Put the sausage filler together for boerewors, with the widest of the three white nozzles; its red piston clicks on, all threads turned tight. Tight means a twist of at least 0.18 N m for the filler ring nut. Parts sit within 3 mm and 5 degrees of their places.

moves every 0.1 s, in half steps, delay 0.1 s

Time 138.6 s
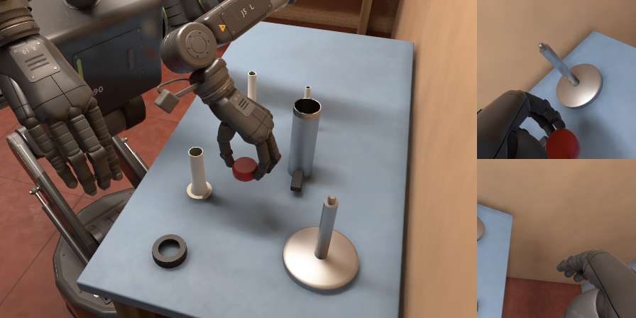C543 R451587352500600500571500429096t515488623i521606624m504606625r487607622l472604602e367575351 L501633393500600500409500542039t515483624i524429626m507429625r490457556l478459551e526574466

hold
hold
hold
hold
hold
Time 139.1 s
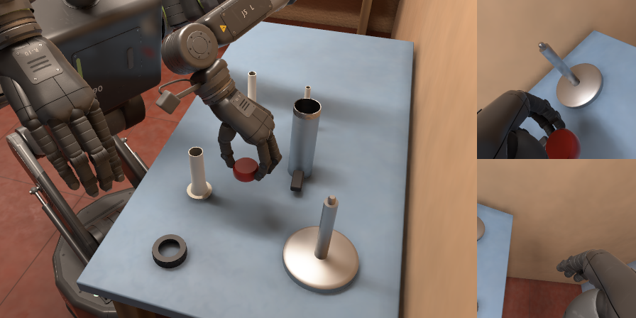C543 R452587352500600500571500429096t515488623i521606624m504606625r487607622l472604602e367575351 L501634393500600500409500542039t515483624i524429626m507429625r490457556l478459551e526574466

hold
L510474495500506500500
L521448484500512500500
L535436470500514500500
L548440460500516500500
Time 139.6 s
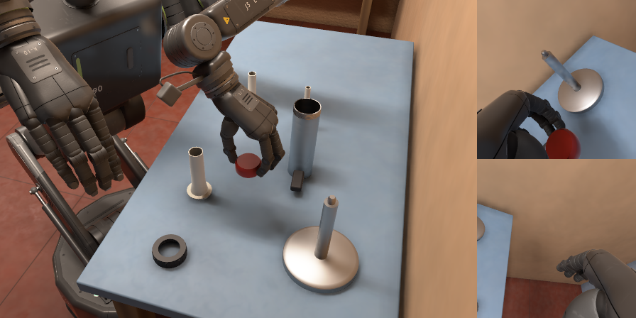C543 R452587352500600500571500429096t515488623i521606624m504606625r487607622l472604602e367575351 L503629391500600500411500545039t515483624i524429626m507429625r490457556l478459551e526573467

L557446452500518500500
L563450446500520500500e497500494
L564458445497520500500t501490499i499505499e497504489
L565464443497520500500t501489498i499506499e495508482
L565474443499518499500t501487498m499506499
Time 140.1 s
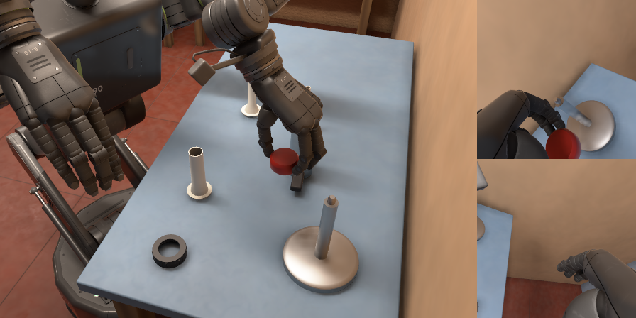C543 R452587352500600500571500429096t515488623i521606624m504606625r487607622l472604602e367575351 L518615378500600501419499559039t515483624i524429626m507429625r490457556l478459551e526573467

L564484445499518499500
L549502458499514499500t501488498
L534514474499510499500
L515514489499506499500
hold
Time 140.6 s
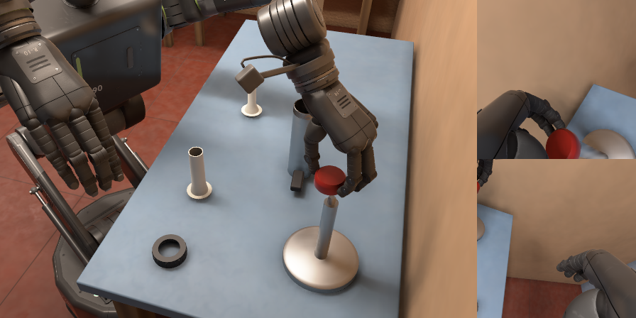C543 R452587352500600500571500429096t515488623i521606624m504606625r487607622l472604602e367575351 L532614365500600501429500570039t515483624i524429626m506429626r490457556l478459551e525578460

hold
hold
hold
hold
hold
L499498504
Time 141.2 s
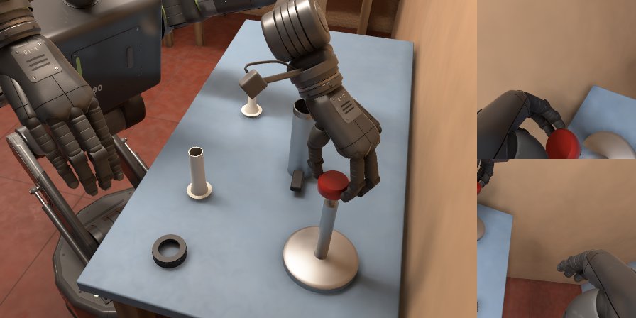C543 R452587352500600500571500429096t515488623i521606624m504606625r487607622l472604602e367575351 L532614365500600500429500571039t515482624i524429626m506429626r490457556l478459551e525578460

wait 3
L500500503
L501504501
L501506501
L501508501
L501508501
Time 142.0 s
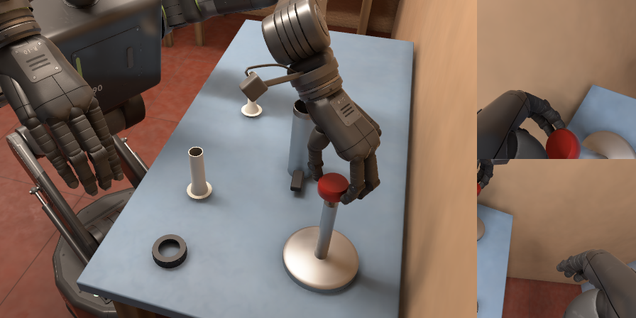C543 R452587352500600500571500429096t515488623i521606624m504606625r487607622l472604602e367575351 L533616364500600500429500571039t515482624i524429626m506429626r490457556l478459551e525579460

L500508503
L500508503
L500508503499500501500
L500508503
L500508503t500488498
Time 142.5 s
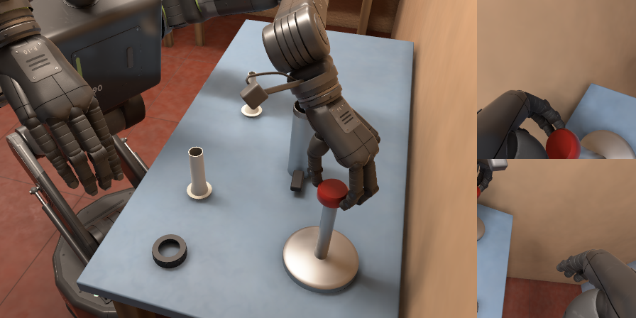C543 R452587352500600500571500429096t515488623i521606624m504606625r487607622l472604602e367575351 L533619364500600500429500571039t515482624i524429626m506429626r490457556l478459551e526580461

L500508503
L500508503
L499506504
hold
hold
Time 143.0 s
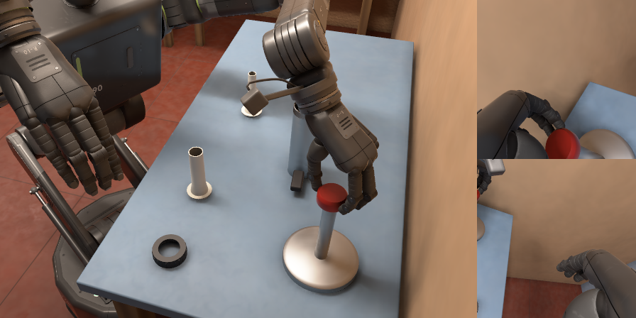C543 R452587352500600500571500429096t515488623i521606624m504606625r487607622l472604602e367575351 L533621364500600500429500571039t515482624i524428626m506429626r490457556l478459551e527582461

L500500503
hold
Lt500494499i500503499m500503499
L500500503500498500500t500499500i500500501m500501500e497496497
Lt500501500i500499500m500499500e496494496
L500498503501498501500t500501500i500498500m500498500
Lt500502500i500498500m500497500
Lt500503500i500497500m500497500
